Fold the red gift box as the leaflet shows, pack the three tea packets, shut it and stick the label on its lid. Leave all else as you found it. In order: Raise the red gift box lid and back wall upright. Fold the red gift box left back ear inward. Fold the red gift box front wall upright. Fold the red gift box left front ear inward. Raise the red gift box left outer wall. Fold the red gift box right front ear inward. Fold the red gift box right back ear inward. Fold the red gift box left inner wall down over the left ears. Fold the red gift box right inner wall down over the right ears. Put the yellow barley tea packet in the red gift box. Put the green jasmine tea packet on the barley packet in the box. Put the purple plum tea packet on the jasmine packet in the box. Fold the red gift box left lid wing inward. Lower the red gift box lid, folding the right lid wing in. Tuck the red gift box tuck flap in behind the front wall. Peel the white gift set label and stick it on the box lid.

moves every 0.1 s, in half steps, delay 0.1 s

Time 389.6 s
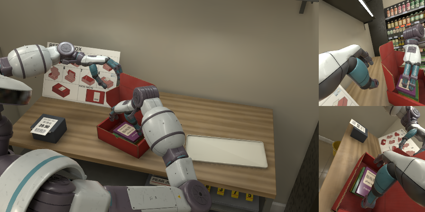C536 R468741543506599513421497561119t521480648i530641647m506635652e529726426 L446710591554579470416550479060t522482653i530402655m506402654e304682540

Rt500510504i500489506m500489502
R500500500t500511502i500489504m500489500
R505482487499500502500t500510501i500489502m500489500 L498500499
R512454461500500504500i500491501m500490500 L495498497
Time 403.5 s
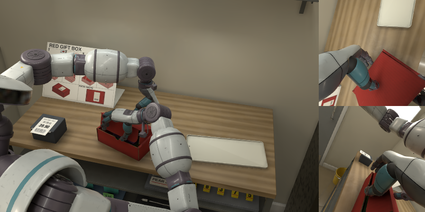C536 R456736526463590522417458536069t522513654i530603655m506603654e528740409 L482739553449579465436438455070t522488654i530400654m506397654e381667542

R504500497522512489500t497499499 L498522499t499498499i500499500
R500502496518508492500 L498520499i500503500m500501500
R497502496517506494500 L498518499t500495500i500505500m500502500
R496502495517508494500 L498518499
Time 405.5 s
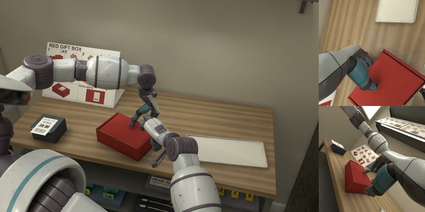C536 R498720499484581557455443569070t521512654i530603655m506603654e538725347 L482746553449578465435438456065t522487653i529402654m506401655e382672542

L502440505t500501500e500464500
L503458504
L503480504
L503490504
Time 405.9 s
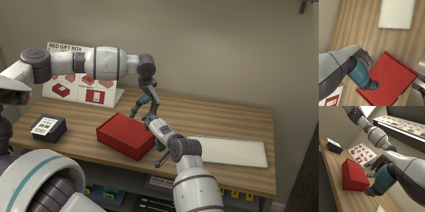C536 R500719499485581557457443570070t521512654i530603655m506603654e538723345 L483735554449579465435439455069t522487653i530397654m506397654e381665542

hold
hold
hold
L482482504509500487500t500503500i500497500m500497500
L464462507516500475500t500505500i500494500m500494500
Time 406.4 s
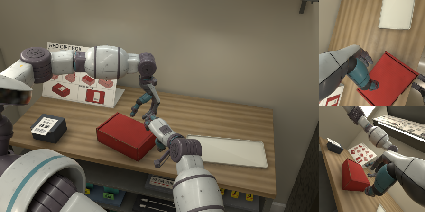C536 R500719499485581557457443570070t521512654i530603655m506603654e538723345 L483734554449579465435439455070t522487653i530397654m506397654e382664542

L450450511520500468500m500495500
L451454510519502469500e383474518
L460460506516502475500
L473472503512500479500
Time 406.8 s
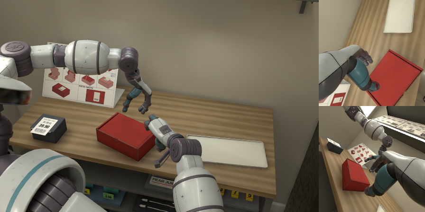C536 R500719499485581557457443570070t521512654i530603655m506603654e538723345 L476727557465591477425458449079t522491653i530392654m506392654e359659547

L487488502
hold
L502500501500500500500
hold
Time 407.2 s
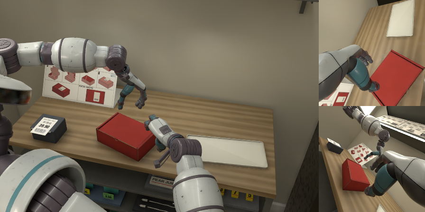C536 R500719499485581557457443570070t521512654i530603655m506603654e538723345 L472722557476596484421471446080t522492653i530392654m506392654e349658547

hold
hold
Lt500503501i499497501m500506498
Lt500509501i496490501m500526488
L500500500t500516500i494485500m501544467
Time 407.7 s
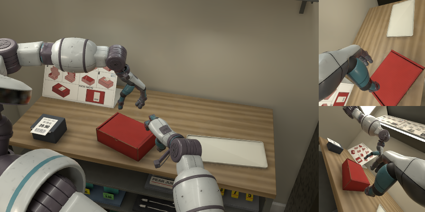C536 R500719499485581557457443570070t521512654i530603655m506603654e538723345 L472722558476596484421471446081t522493653i530390655m506393654e349658547

Lt500517498i493487498m502543453
Lt500512497i495490497m505524455
Lt500506498m502506476
Lm500503491
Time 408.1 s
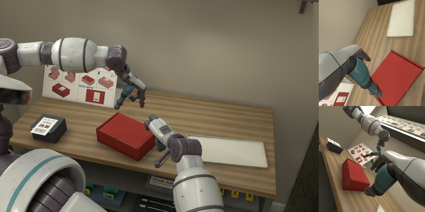C536 R500719499485581557457443570070t521512654i530603655m506603654e538723345 L472722558476596484421471446081t521510653i523376655m508442612e349658547

Lt500501500i500497499m500501496
hold
R499500506i500499500m500498500e497512510 L494498499501500498500t500492502i500502501
R491500536497494501500t501504500i500495500m500495500e494540556 L461488492505500491500t500488502i500506502
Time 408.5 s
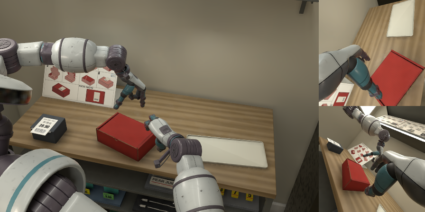C536 R500719499485581557457443570070t521512654i530603655m506603654e538723345 L472722558476596484421471446085t521514652i522372653m509446594e349658547

R483500568496490500500t501508500i500492500m500492500e497550601 L422476484511502483500t500487501i500509501
R478498589494488499500t500510500i500490500m500490500 L399472481515502476500t500489500i500510501
R476498592492488498500t500511500i500495500m500494500 L392474477515502474500t500490500i500510500
R481498592492486498500t500509500i500495500m500495500 L391474474514504475500t500490500i500510500e346508468
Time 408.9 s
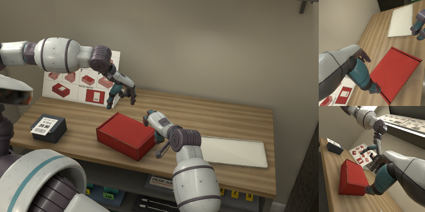C536 R498720509482582554454444569058t522518654i530596655m506597654e537732363 L461718556484598491418481445068t522501654i522381655m509445593e329658547

R485498590494486499500t500503500i500495500m500496500 L394476473513504477500t500489500i500510500
R491498591491484500500t500499500i500498500m500499500 L395478471513502477500t500489500i500510500
R494500593489480499500t500504499i500496499m500498500e477506633 L392482472514502475500t500490500i500510500
R511502575488476498500t500501500i500499500m500499500e481494617 L390486476514502475500t500491500i500510500
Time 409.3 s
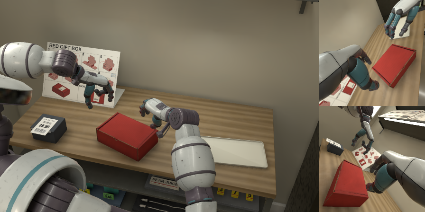C536 R494720531476586546445449566043t521526654i530589655m506589654e536734390 L436712550505600504416506446046t522486653i522395655m509445593e296661538

R531504542484472496500t500505499i500496500m500498500 L390490476512502475500t500492500i500510500
R553502495487474495500t500499500i500501500m500499500 L394492473511502476500t500491500i501510500
R565504456489478496500t500499500 L396496472513502477500t500491500i501511500
R569510433490482497500 L399500472513504477500t500492500i501507500
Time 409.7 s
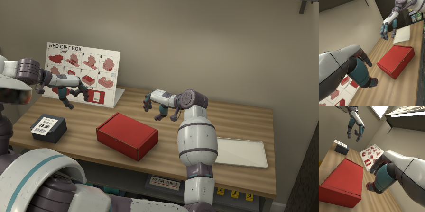C536 R499721540470590531431457558037t522529653i529586655m506588654e534730409 L413709545523596515419528449028t522475654i522408655m509445593e264666517

R565510428490486497500 L398504473513504477500t500497500i500505500
R551508441492490498500 L396510477513502477500i500503499
R533506461494492499500 L394514480512502475500t500495499i500508499m500500498e412496337
R516504479 L394518480512504475500t500498500i500501500m500501500e425496333
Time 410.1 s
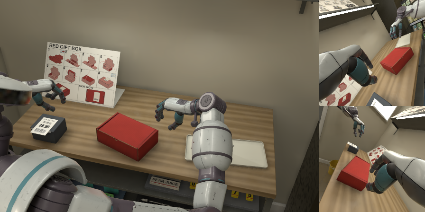C536 R513722526469592523424461553040t521528653i530588654m506588654e538727402 L391709540539589525424547455018t521469654i523416655m509445593e239668486

R507502492e506492494 L394520478512502475500
L395522474512502475500t500501500m500500501
L397524475513502477500
L397528480513502477500i500499500
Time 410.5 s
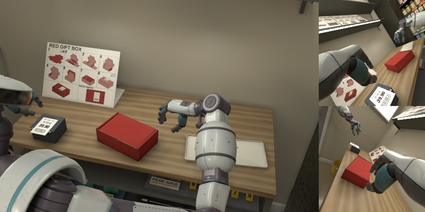C536 R515722523468592521423462552040t521528653i530588654m506588654e540725401 L369712535556576533434565462015t521467653i523418655m509446593e226666450

L399530481511502476500
L419526485508502482500
L453518494503502490500
L481510501500500496500
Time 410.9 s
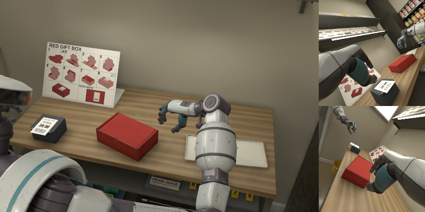C536 R515723523468593521423462552040t521528653i530588654m506588654e539726401 L349717530567563539445578469015t521467653i523417655m509446593e224661429

hold
hold
L499500502
hold
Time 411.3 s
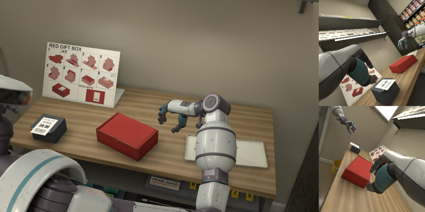C536 R515723523468593521423462552040t521528653i530588654m506588654e540725401 L346718530569561539447579470015t521467653i523417655m509446593e224661428

L497520496500502500500
L494548490e499520506
L494566490
L499572493
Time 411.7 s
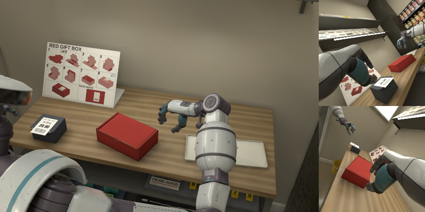C536 R515723523468593521423462552040t521528653i530588654m506588654e539725401 L346723529569561538446579470015t521467653i523417655m509446593e224662429

L513568501499502502500
L530560512
L539546520499502502500
L540532522
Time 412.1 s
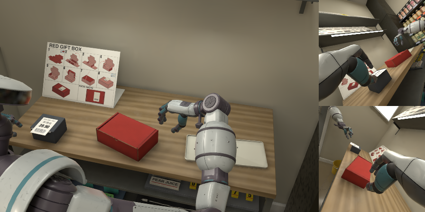C536 R515723523469593521423462552040t521528653i530588654m506588654e539725401 L348737529569561538446579470015t521467653i523417655m509446593e224670437

L537518520
L532508516
L531502515e508510539
L530500516e509498546
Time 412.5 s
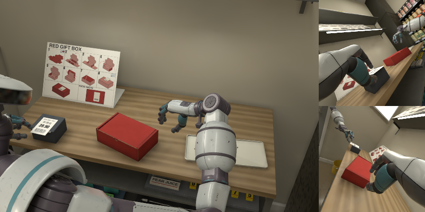C536 R515723523469593521423462552040t521528653i530588654m506588654e539725401 L357742534569562538446579471015t521467653i523417655m509446593e226677448

L526500515e510494544
L519500511i500501500e508496532
L509498505t500496500i500504500e504494518
Lt500495500i500505500e503492511
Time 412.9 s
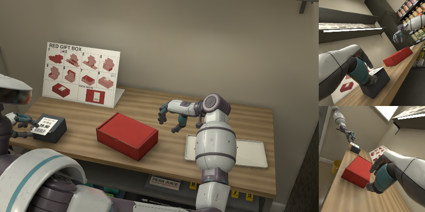C536 R515723523469593521423462552040t521528653i530588654m506588654e539725401 L362742536569562537446579470015t521467653i523417655m509446593e228676456

L496500498i501505500
L496500498t500496500i501505500e500492504
L495504497t500496500i501505500e502490505
Re500498500 Li500505500e502486508
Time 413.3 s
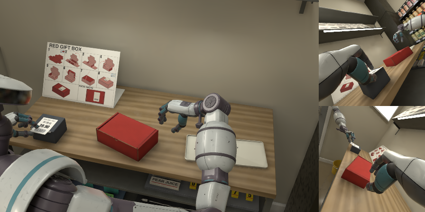C536 R515723523469593521423462552040t521528653i530588654m506588654e539725401 L362742537569562538446579470008t522462653i524422655m509446593e228674458

L496502498t499496500i500505500
L496502498t499496500i500505500e503490506
L496500498t500496500i501505500e503492506
L496502498t501496500i501506500
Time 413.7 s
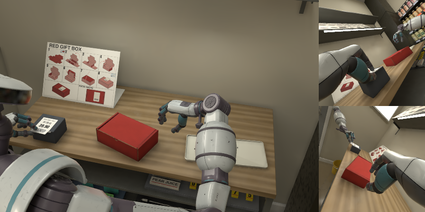C536 R515723523468593521423462552040t521528653i530588654m506588654e539725401 L361742536569562538446579470000t521457653i524429655m509446593e228671459

L496502498t500496500
Lt500496500
Lt500495500
Lt500498499i501505499
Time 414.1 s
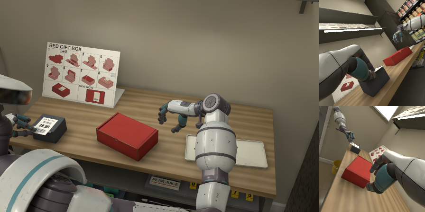C536 R515723523468593521423462552040t521528653i530588654m506588654e539725401 L361743536569562538446579470000t522454654i525433656m509446593e228671459

L499486502t500495498i501509497m500500498
L501468503t501492497i502512496m500501496
L501454503t501490497i502511496
L501450507m500500496
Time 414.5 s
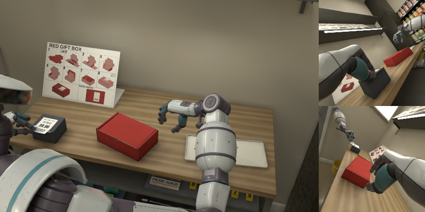C536 R515723523468593521423462552040t521528653i530588654m506588654e539725401 L361741536569562538446579470000t521453653i525435655m509446592e228670457

L502450513t501493498i501507498m500500496
L505452516t501496499i500505499m500500496
L505454516t501497499i500504499m500500496
L506454515e499500490
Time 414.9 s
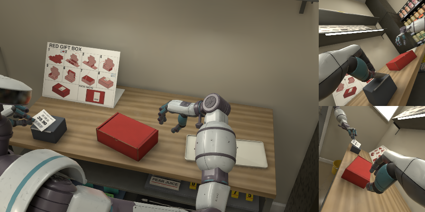C536 R515723523468593521423462552040t521528653i530588654m506588654e539725401 L361729538569562537446579470000t521452653i526436655m509446586e227668454

L503452511m500499498
L500450504m500499500
L499456502501500498500
L500464500
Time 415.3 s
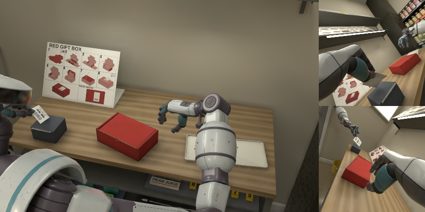C536 R515723523468593521423462552040t521528653i530588654m506588654e539725401 L362718541569562537446578470000t521453653i525436655m509445583e226666451

L500476500
L500490500500500500500
hold
hold
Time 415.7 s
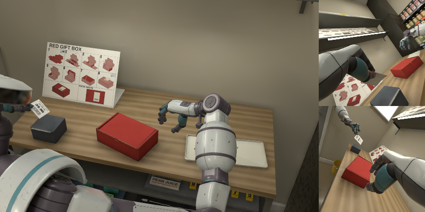C536 R515723523468593521423462552040t521528653i530588654m506588654e539725401 L362713541569562538446579471000t521453653i525436655m509445583e226664449

L541496500500504500500
L583490503500506500500
L601486503500508500500t502494498e522542588
L597488503500508500500t502493498i501504499m500500499e528520598
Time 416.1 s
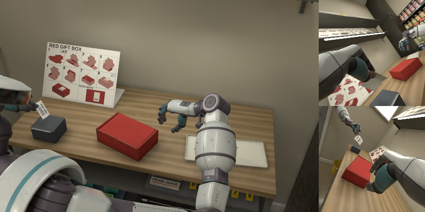C536 R515723523469593521423462552040t521528653i530588654m506588654e539725401 L371712541570561536445579472000t521453653i525436655m509445583e227669457

L596490500502508501500t502492498i501505498m500500498e537508603
L596490500502508501500t502491498i501507498m500500497
L598494501500508500500t502491497i501508497m500499497
L599496502501508498500i501509497
